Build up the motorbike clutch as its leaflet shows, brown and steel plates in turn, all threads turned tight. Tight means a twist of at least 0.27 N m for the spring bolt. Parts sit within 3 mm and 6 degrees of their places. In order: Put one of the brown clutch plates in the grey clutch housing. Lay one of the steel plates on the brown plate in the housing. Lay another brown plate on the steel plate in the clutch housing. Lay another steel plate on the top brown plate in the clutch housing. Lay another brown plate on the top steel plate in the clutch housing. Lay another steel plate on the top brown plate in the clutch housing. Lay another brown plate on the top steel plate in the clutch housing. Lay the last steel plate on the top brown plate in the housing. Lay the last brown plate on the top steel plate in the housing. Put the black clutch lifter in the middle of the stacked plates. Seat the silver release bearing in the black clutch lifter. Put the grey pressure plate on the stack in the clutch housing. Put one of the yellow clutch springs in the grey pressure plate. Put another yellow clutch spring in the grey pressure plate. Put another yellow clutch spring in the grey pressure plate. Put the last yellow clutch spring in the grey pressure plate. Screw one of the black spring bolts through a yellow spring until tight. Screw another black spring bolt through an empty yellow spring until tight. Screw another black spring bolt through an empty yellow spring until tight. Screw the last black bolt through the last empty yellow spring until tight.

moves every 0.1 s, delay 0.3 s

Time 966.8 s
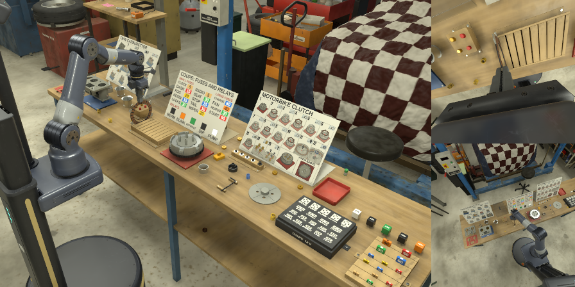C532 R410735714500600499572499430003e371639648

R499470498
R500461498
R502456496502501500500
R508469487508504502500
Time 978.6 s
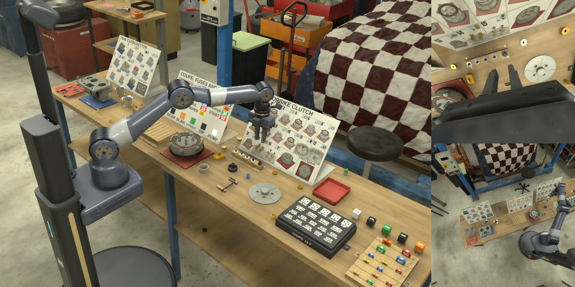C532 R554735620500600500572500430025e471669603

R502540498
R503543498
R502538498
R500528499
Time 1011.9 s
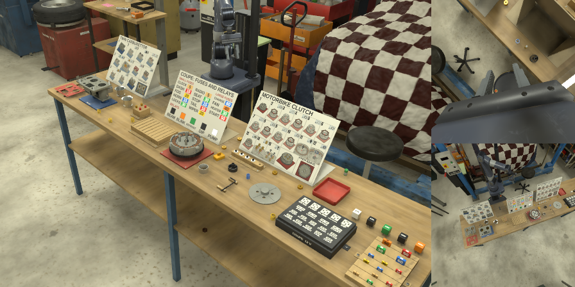C532 R527701767511592463403502475043e513626871

R491542473506521500500
R491540473506521499500
R491541473506521499500
R492541474505521499500
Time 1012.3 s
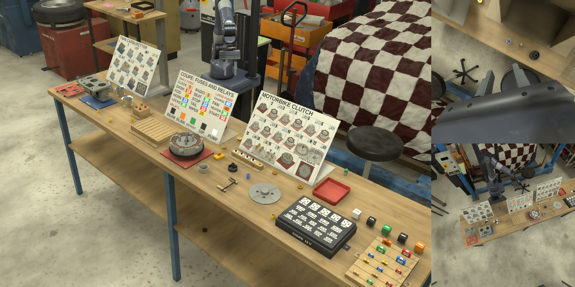C532 R523719754501595470400503506043e515625848

R492541475506520499500
R492539477505518499500
R494535483503513500500
R496527491501507500500
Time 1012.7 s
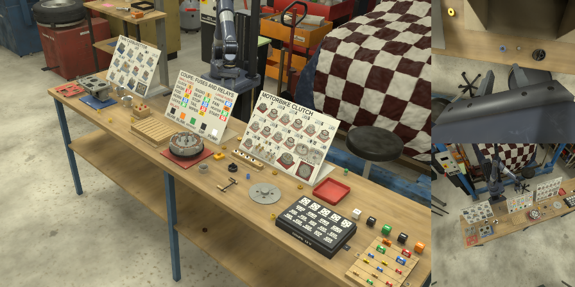C532 R520738742494598480408502538043e517631823

R498514497500502500500
R499503500500500500500
hold
hold
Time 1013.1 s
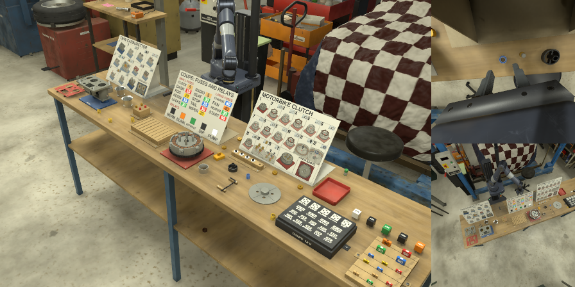C532 R517754734491599487417500556043e518640806

R500512500500500500495
R499524499500500500493
R499529498
R498528498
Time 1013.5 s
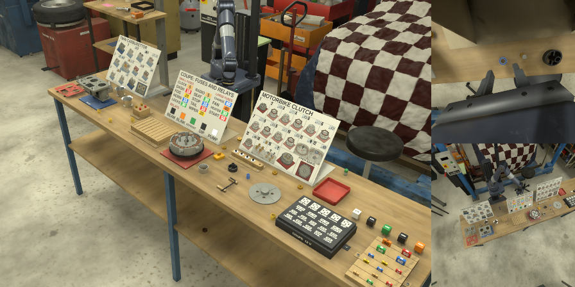C532 R517755734491599487417500556043e518640805

R498524498
R498519498
R499510499
R499502501
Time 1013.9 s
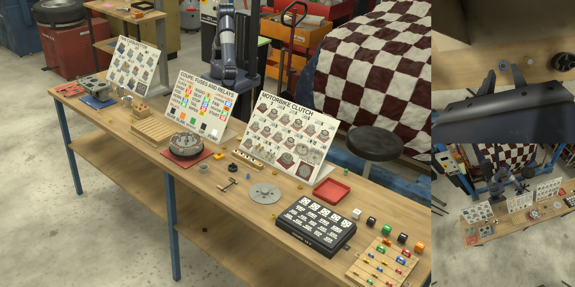C532 R517765733491599488417500556036e519646798

hold
hold
R500499501499500500464
hold
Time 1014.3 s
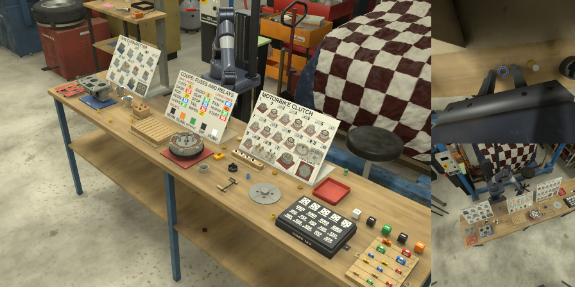C532 R516772732491599488417500556036e518649795

hold
hold
hold
hold
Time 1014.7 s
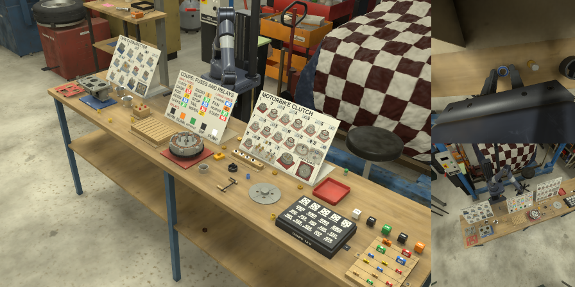C532 R516772732491599487417500556026e518648795

R501487502
R502474504
R502467506
R502466507
R498464512
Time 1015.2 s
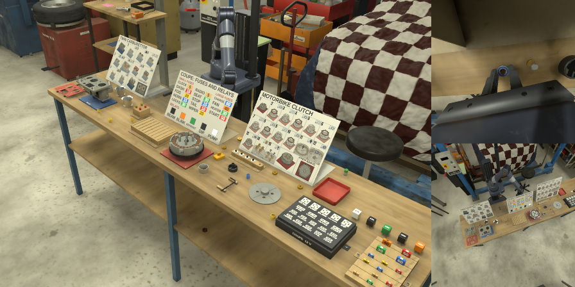C532 R517770732491599487417500556025e519647796

R493465518
R484466526
R478470532501501500500
R475472535501502500500
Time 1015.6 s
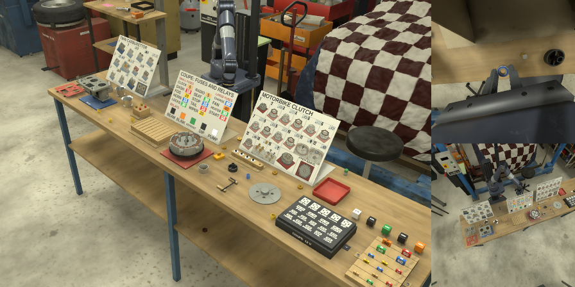C532 R517755736491599487417500556025e518639807

R475474535
R474473536500502500500
R474472536
R474472536
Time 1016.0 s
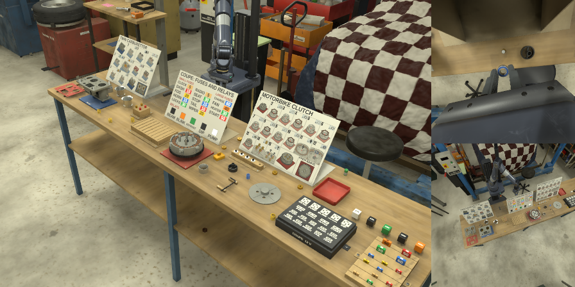C532 R508741749491599487418500557025e514631824

R474473535501502501500
R474473535
R475474535500501500500
R474473536500501500500
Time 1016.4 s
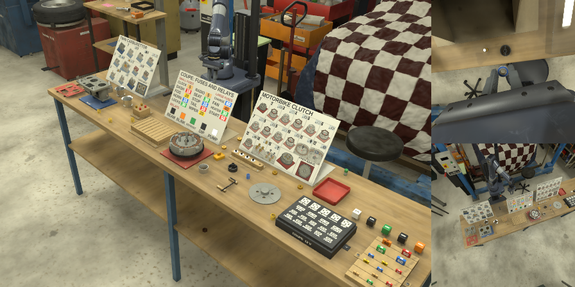C532 R499730762492599487419501558025e513626843

R474473535501502501500
R474472535
R474473534500502500500
R476475532
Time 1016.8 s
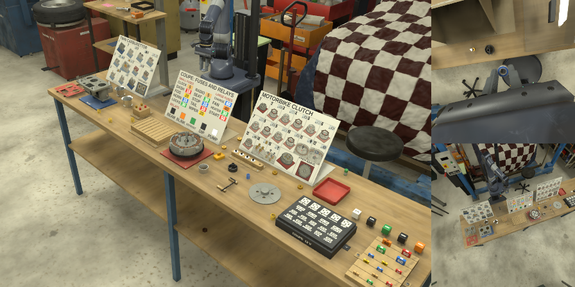C532 R486717780491599487420501560025e516625861

R479478528501501501500
R487487517
R495496505
hold
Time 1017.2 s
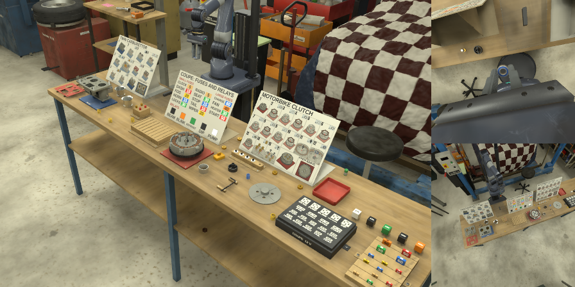C532 R475705795491599487422501562025e524627872

hold
hold
hold
hold
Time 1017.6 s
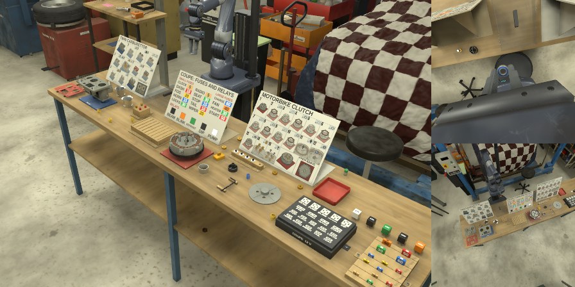C532 R472702799490599488422500563025e527627873

R498500499
hold
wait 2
B500499500
B500495500
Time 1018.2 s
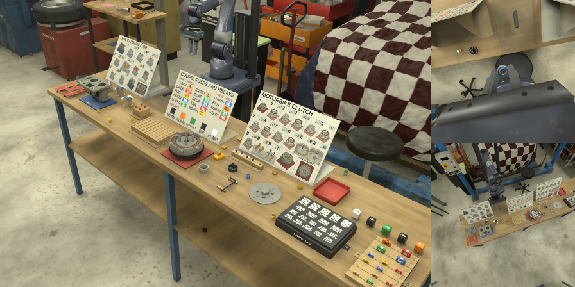C532 R472702798490599488422500563025e527627873

B499488500
B499481500
B499475500
B499471500
B499465500
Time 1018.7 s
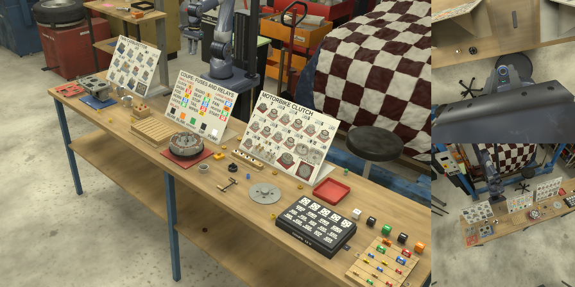C532 R470702800490599488422500563025e525627875

B498459500
B498453500
B498449500
B498445500
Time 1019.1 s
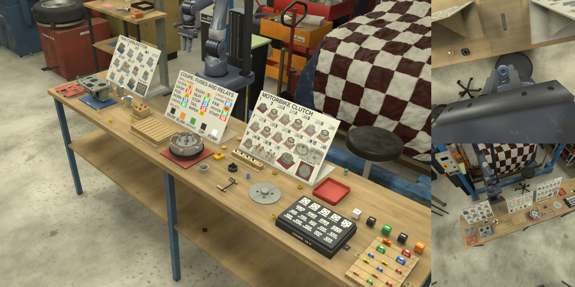C532 R463702808490599488422500563025e516627884

B498441500
B498438501
B497435501
B497433500
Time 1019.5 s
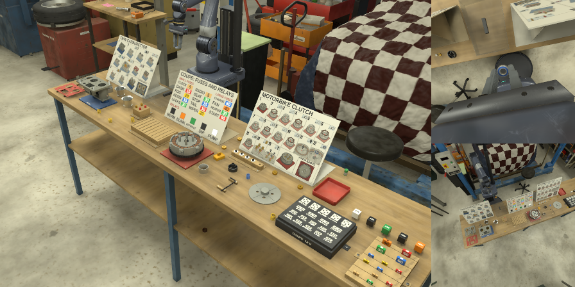C532 R446702825490599488422500563025e501627900

B497430500
B497428500
B497428500
B497428500
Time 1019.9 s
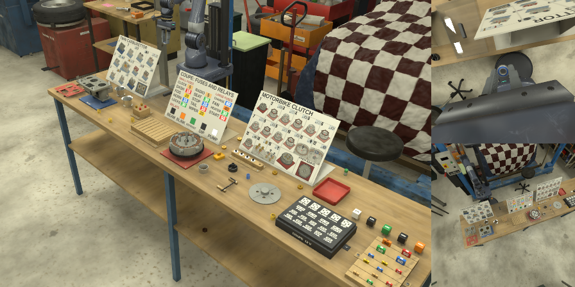C532 R426702846490599488422500563025e481627920

B497428500
B497430500
B498429500
B498431500
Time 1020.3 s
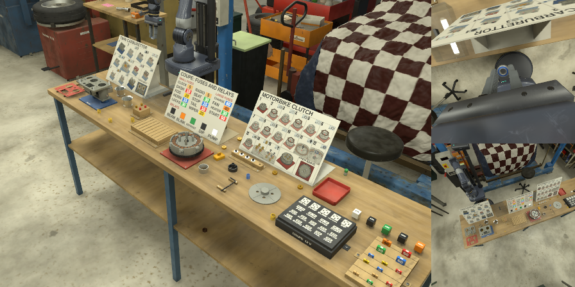C532 R404702869490599488422500563025e459627944

B497433501
B497437501
B498440500
B498444500
